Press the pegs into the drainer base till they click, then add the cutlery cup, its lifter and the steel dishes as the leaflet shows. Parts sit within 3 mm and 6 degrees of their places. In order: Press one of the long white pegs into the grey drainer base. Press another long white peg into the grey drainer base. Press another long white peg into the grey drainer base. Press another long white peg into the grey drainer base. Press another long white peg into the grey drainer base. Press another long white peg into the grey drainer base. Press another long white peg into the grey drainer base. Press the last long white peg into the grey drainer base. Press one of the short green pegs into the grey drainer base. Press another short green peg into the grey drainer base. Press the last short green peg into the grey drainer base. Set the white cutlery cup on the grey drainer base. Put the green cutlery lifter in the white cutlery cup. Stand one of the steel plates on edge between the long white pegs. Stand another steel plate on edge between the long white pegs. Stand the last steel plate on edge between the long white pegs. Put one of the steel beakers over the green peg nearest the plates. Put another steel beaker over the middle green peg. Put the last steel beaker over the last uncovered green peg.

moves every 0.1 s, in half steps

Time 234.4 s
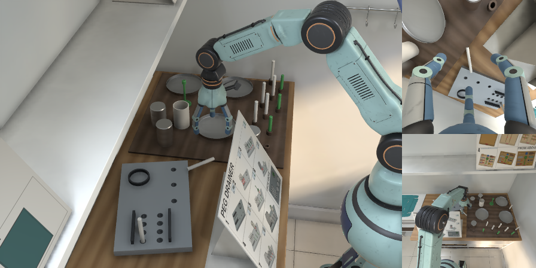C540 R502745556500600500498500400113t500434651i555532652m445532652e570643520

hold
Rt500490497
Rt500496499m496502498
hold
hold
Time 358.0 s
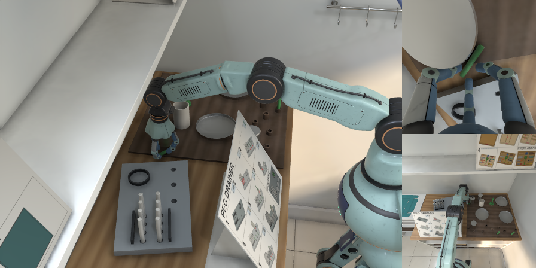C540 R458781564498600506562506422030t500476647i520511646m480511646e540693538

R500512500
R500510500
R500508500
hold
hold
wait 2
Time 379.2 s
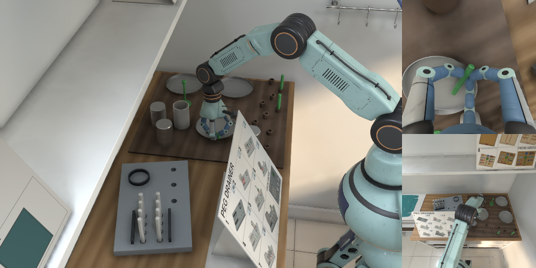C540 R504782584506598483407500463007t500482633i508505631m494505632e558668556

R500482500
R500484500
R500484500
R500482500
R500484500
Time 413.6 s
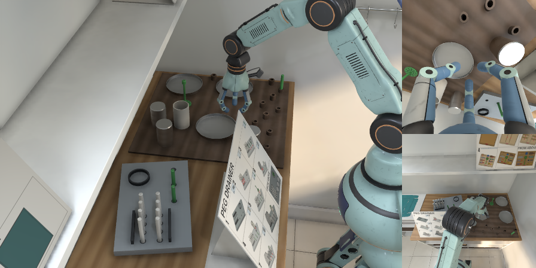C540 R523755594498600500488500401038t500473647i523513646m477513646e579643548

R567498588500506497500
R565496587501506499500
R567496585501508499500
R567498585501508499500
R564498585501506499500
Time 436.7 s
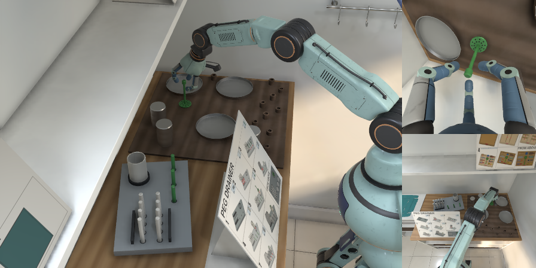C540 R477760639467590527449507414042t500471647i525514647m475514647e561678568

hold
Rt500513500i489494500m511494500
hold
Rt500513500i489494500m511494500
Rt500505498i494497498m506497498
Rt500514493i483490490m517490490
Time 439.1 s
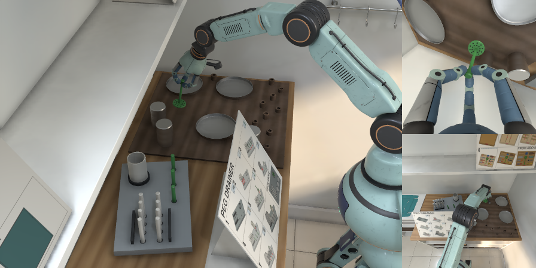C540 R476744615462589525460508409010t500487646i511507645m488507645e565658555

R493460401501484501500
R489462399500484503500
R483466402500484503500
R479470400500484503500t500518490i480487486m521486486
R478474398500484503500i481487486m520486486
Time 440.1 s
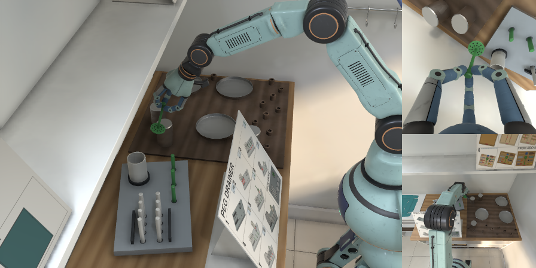C540 R463729559450585515488510401010t500487646i511507645m488507645e571641529

R459494402500484503500
R459498405501484504500
R462500410501484504500
R467502422501486504500
R476506441500490503500
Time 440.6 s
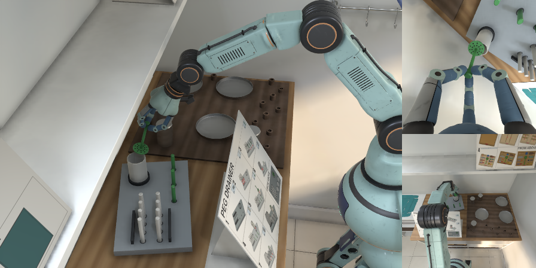C540 R453729535446584509501511401010t500487646i511507645m488507645e567643521

R485512465500494503500
R494510484i482488487
hold
hold
hold
hold
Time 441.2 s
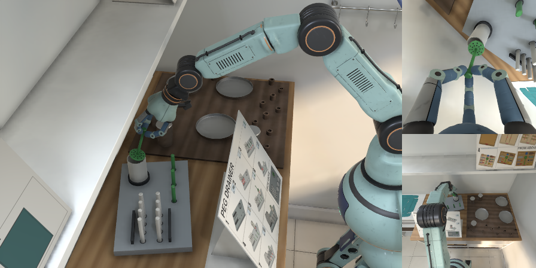C540 R452731532445583508503511401010t500487646i511507645m488507645e566645520

R500504503503500503500
R503508503504500507500
R503510503505500509500
R503510503505500509500
R503512500
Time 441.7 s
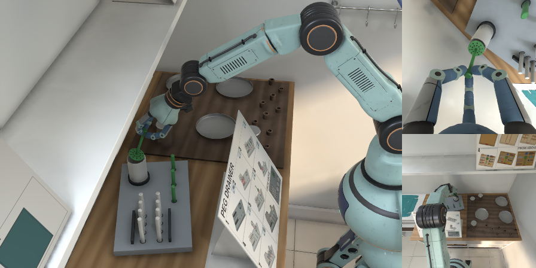C540 R452733532440579511502515401010t500487646i511507645m488507645e566644519

R501514499
R500516500
R499516501
R499514501
R497514500500500497500
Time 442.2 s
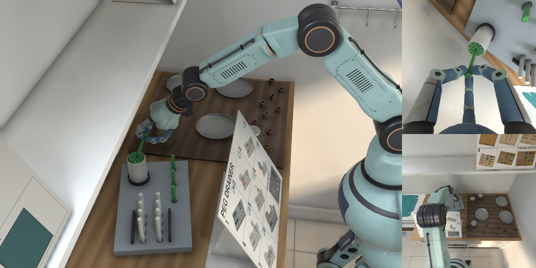C540 R452737532440579511502515401010t500487646i511507645m488507645e565645519

R497514500i482487487
R499514501499500499500
R500508500
hold
hold
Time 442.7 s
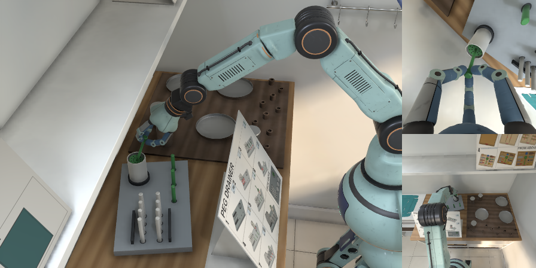C540 R452739532441580511502515401010t500487646i511506645m488507645e564646520

hold
R494506503500500492500
R486514505499500484500
R477524505497502479500
R471528504494502473500
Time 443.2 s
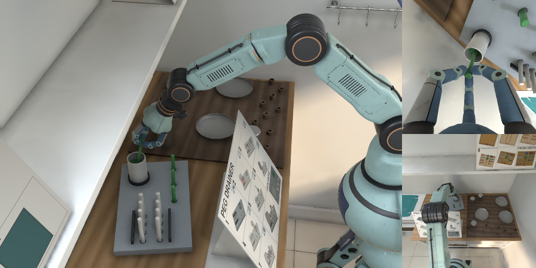C540 R448743533452587510503513401010t500487646i511506645m488507645e559652520

R470532506494500470500t499518490m518486488
R471534504496498471500
R479534503497500479500
R486532502498500486500
R493526501
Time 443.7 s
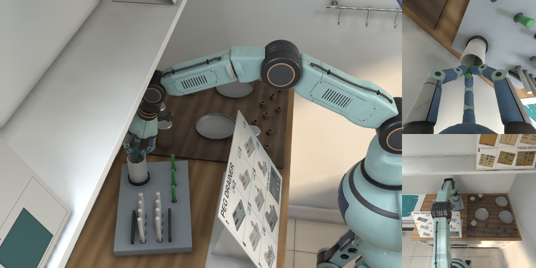C540 R443752534471596506506508401010t500487646i511506645m488507645e545671522

R499520501t499517490i483487488
R500516500
R500514500t499517490m517486488
R500510500t499517490
Rt499518490
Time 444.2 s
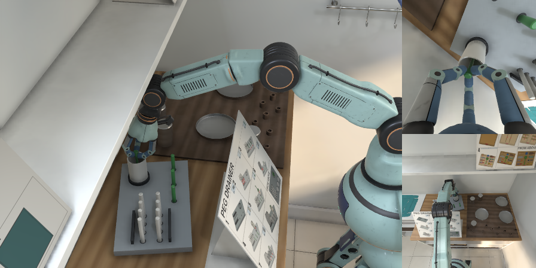C540 R443755534471595506506508401010t500487646i511506645m488506645e544672522

Rt499518490m518486488
Rt499519489i482487487m519486487
Rt499514493i486490491m514489491
Rt500505498i495496498m505496498
Rt500499500i501500500m499500500
Rt500497500i503502500m497501500
Rt500495500i505502500m496502500
Rt500489500i511506501m491506500
hold
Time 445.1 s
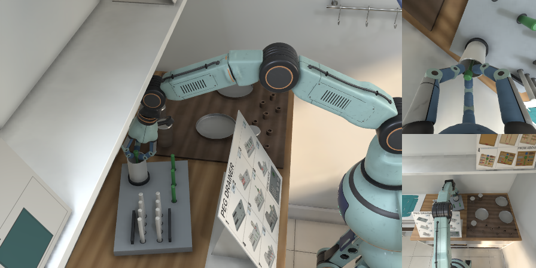C540 R443756534471596506506508401022t500480646i516509646m483509646e544673522

Rm494504501
Rt500498500
Ri502502500
Ri502502501
R500498500i502502501
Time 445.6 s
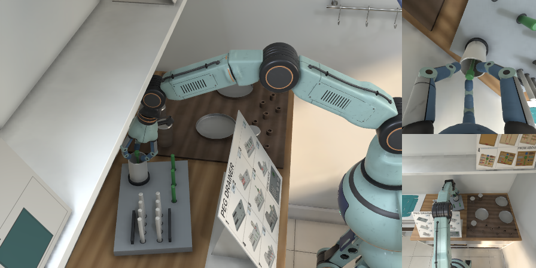C540 R443756534471595506506508401036t500474646i521512646m477513647e544672522

R500496500
hold
R500498500
R500492500i500499500
R500482500
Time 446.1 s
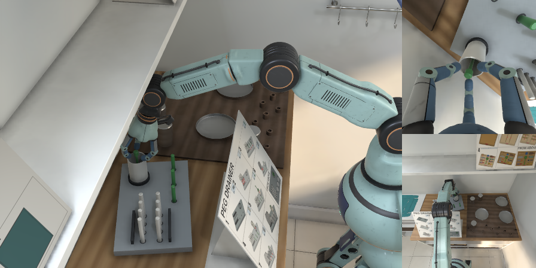C540 R443755534471596506506508401037t500474646i523513647m477513647e545672522

R500476500
R500476500
R500484500
hold
hold
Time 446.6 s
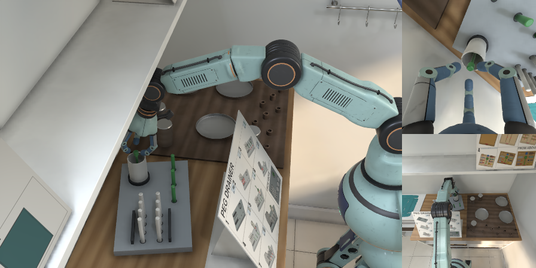C540 R443750534471595506506508401037t500474646i523513647m477513647e545670522

hold
R518502514500502497500t500504500i495498500m505498500
R537502529502504496500
R556502544502506493500t500504500i496498500
R571506557503508492500t500506498i492496496m508495496
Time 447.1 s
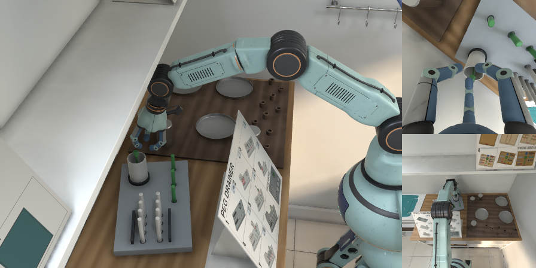C540 R452751542475596508503509400027t500478646i518511647m482511647e549665524

R579506563503510492500t500500501i499499499m501499499
R583506565503510489500t500500501i501500500m499500500
R586506568505510487500
R583506568503510489500
R585508566503510489500i501501501
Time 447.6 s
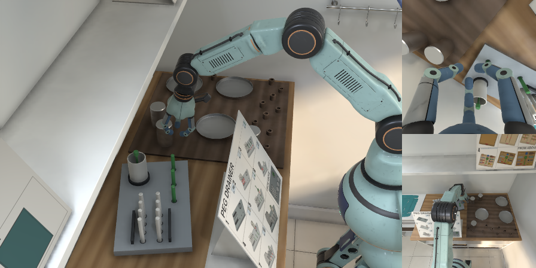C540 R476753560484598513495512401026t500479647i518510646m482510646e559653530

R585512566503508489500
R582518566503508489500
R582528566505510487500
R572546559505512487500
R561560550505514487500
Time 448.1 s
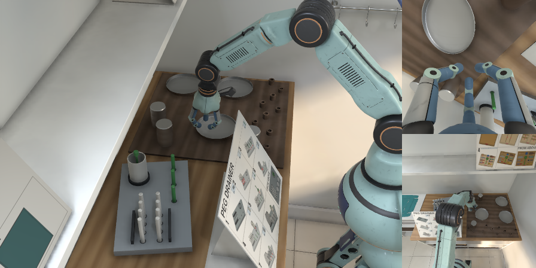C540 R498761577495598517487517402027t500479647i519511647m482510646e565649537

R542566535505512487500
R524566521506510489500
R510552508505506493500
R503536500
R500516500
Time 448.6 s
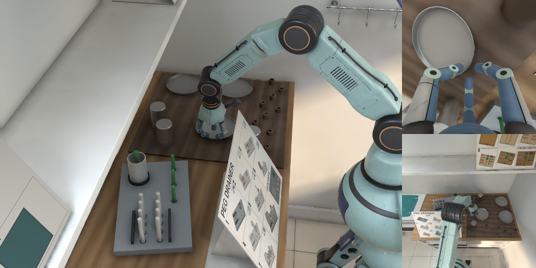C540 R503775581503598521482521404027t500479647i519511647m482510646e560656541

hold
hold
hold
R500512503
R500524506
R500528506
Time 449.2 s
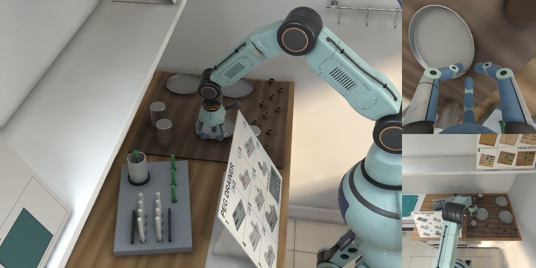C540 R503778582503598521482521404027t500479647i519511647m482510646e559658542

R499526501
R500520500
R500514500500500500500
hold
hold
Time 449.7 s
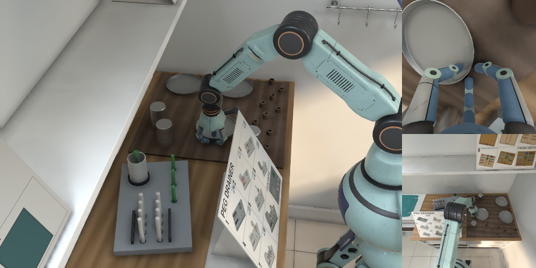C540 R503782582503598521482521404026t500479647i518511647m482510646e557661543

hold
Rt500506499i496498500m504498500
hold
Rt500506500i496498500
Rt500504500i496497500m504498500
Rt500504500i496498500m504498500
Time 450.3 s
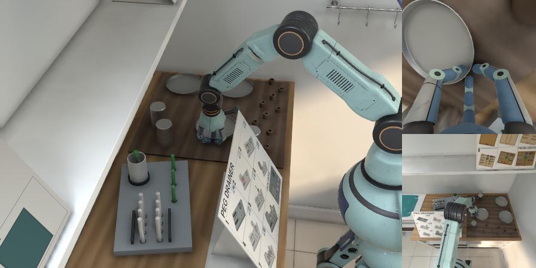C540 R503782582503598521482521404015t500486647i514508647m486508646e557661543

Rt500505500i496497500m504498500
Rt500504500i495498500m504498500
Rt500505500i495497500m504497500
Rt500499500i495497500m504497500
Rt500501499i499499499m501499499
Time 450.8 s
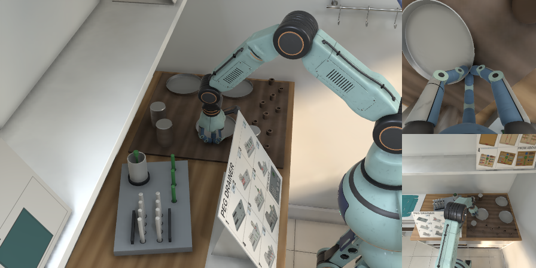C540 R503782582503598521482521404005t500489647i508505647m491506647e557661543

Rt500507496i492495495m508495495
Rt500515492i487491490m513492490
Rt500518490i483489487m517489488
Ri483489487m516489488
Rt500516491
hold
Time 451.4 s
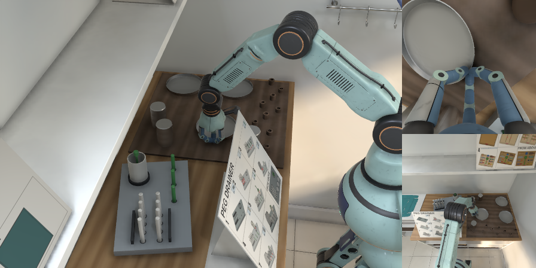C540 R503782582503598520482521404000t500491646i505505645m494505644e557661543

hold
R500484500
R499466499
R499458496499500499500
R496460490496500501500
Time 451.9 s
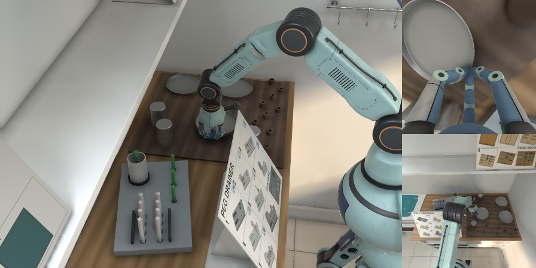C540 R502777582504598520482520404000t500491646i505505645m494505644e559658542

R487458474489498502500
R479450457480496505500
R474444442471494507500
R471440432467494508500
R469440428464492508500
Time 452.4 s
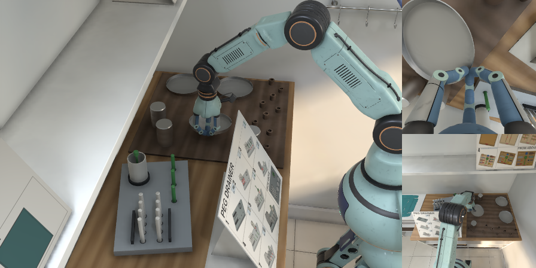C540 R497763568498600499485499401000t500491646i505505645m494505644e564651540

R468442426464492508500
R465442423464492508500
R467444425464490508500
R466442420461490508500
R466444420463492507500
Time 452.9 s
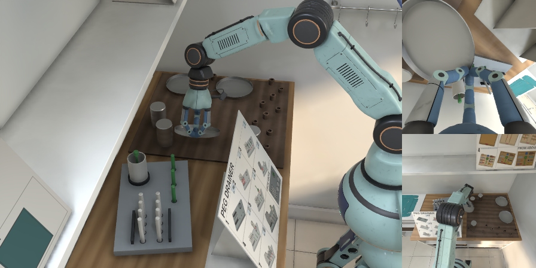C540 R487747546492594466495466406000t500491646i505505645m494505644e564650538

R464446419463492507500
R463446418463490507500
R464448419463490507500
R464450416463490507500
R463454415464490508500
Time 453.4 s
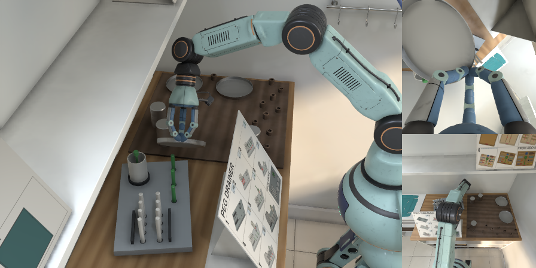C540 R478731523491577436506437423000t500491646i505505645m494504644e560654536

R462456410464490508500
R462462410463490507500
R463466412463490507500
R465472411463490504500
R466480412462490502500
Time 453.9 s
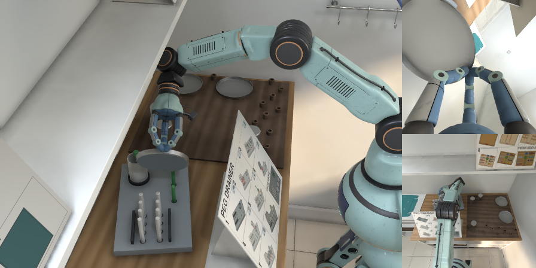C540 R468720498495551414517416449000t500491646i505504645m494504644e552663532

R467488416462492500500
R471494421463492498500
R479500435468494497500
R485504454473496494500
R490508471482498495500
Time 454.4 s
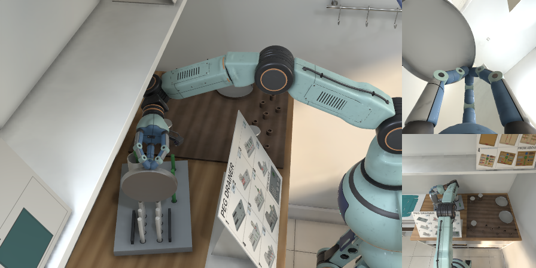C540 R461718478502523403517404478000t500491646i505504645m494504644e542679527

R495510486490498498500
R499506493
R500502497497500500500
hold
hold
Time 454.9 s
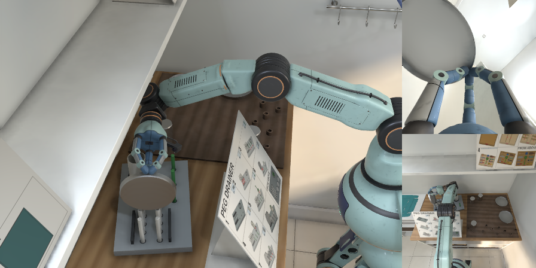C540 R460719476504518402516403483000t500491646i505504645m494504644e541682526

R496502493
R492502485
R492504485
R495506488
R497510494
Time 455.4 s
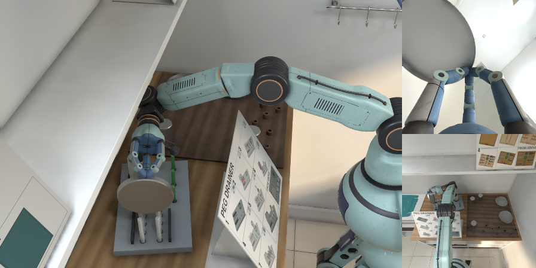C540 R459720473504518402516403483000t500491646i505504645m494504644e540685525

R500512500
R501512501
R500512500
R500512500
R500514500
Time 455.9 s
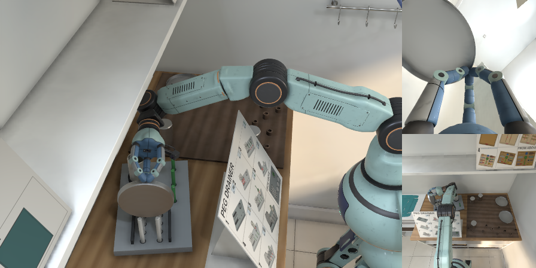C540 R459723473504518402516403483000t500491646i505504645m494504644e539686525

hold
hold
hold
R503516506497500503500
R505532512491500505500
